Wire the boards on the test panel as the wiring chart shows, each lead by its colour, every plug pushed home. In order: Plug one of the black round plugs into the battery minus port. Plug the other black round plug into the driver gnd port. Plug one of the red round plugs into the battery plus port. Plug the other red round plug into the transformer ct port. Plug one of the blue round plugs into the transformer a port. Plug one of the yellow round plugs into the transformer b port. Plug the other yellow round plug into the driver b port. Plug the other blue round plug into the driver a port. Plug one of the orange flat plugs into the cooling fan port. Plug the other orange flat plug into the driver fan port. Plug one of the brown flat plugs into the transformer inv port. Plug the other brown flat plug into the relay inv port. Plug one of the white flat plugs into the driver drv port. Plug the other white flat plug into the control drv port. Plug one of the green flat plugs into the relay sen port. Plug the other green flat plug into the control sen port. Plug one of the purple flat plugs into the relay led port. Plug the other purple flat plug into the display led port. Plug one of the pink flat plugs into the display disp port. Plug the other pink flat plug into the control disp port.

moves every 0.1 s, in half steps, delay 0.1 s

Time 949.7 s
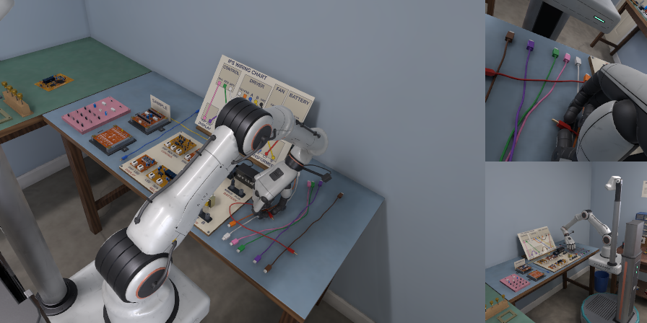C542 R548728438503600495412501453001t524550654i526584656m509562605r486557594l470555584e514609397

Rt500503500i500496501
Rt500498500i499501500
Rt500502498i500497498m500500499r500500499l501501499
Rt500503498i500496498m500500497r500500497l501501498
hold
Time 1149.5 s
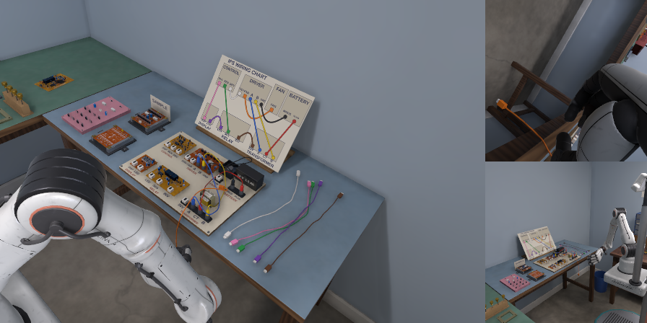C542 R473726397511536593404529501009t524545655i525588657m509562605r486557594l469555584e449596330

R502532499500528523500
R504534499500530526500
R507534499500530526500
R507534499500530523500
R508534501500528523500
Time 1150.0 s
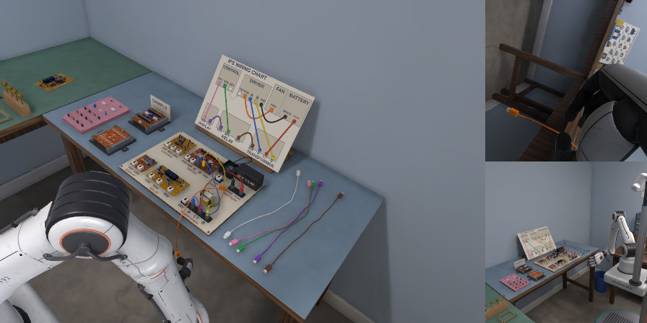C542 R475735397528540587404506528009t524545655i525588657m509562605r486557594l469555584e458604329

R511534501500528523500
R513532500499528521500
R507518499500518513500
hold
R497500500
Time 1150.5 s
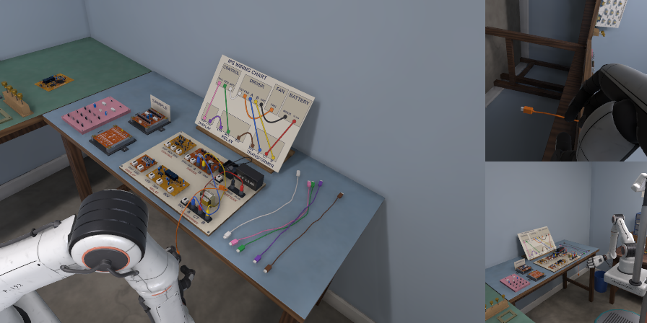C542 R479743397538545581413489547009t524545655i525588657m509562605r486557594l469555584e463612328

hold
R497500500497498497500
R492500499494492487500
R484504500490486475500
R482504499488484469500
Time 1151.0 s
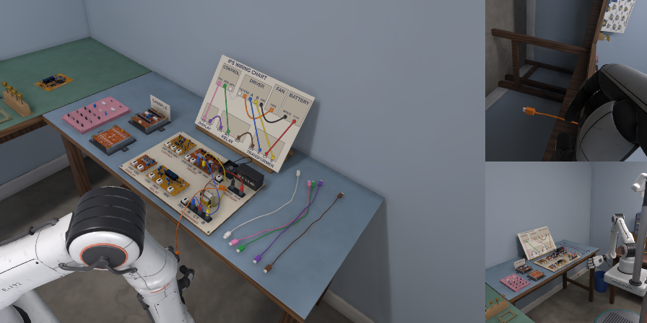C542 R478744397538545581410497544009t524545655i525588657m509562605r486557594l469555584e463611328

R482504499488482469500
R480504498488482469500
R482506499489482470500
R482506499489480470500
R483504498487478472500
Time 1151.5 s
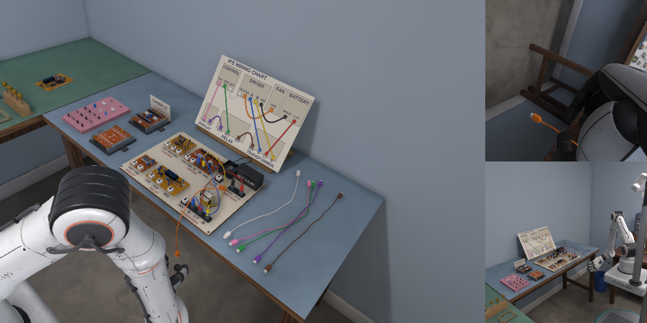C542 R473746397537542583408528527009t524545655i525588657m509562605r486557594l469555584e457604332

R483504498487478472500
R482506499487478472500
R482506499489478473500
R483504498489478473500
R483506498490476475500
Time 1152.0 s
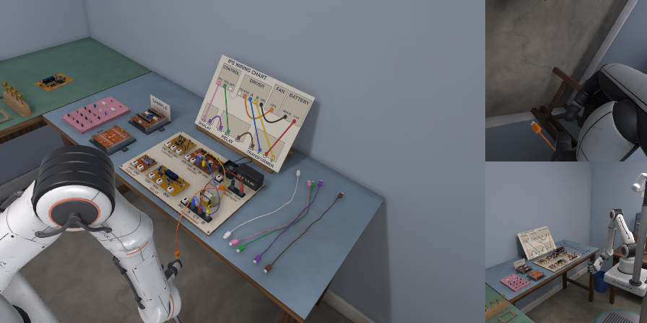C542 R468747397531542585416554504009t524545655i525588657m509562605r486557594l469555584e451599336

R484504500490476475500
R484506500487476474500
R483506498487476474500
R483506498488474476500
R484504500488474476500
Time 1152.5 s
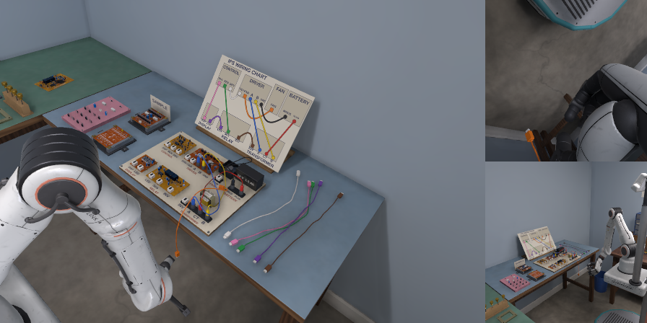C542 R462750397520545587436573477009t524545655i525588657m509562605r486557594l469555584e444594341

R486504501490474478500
R484506500490472478500
R484506500490472478500
R484506500490472478500
R486506501488472479500
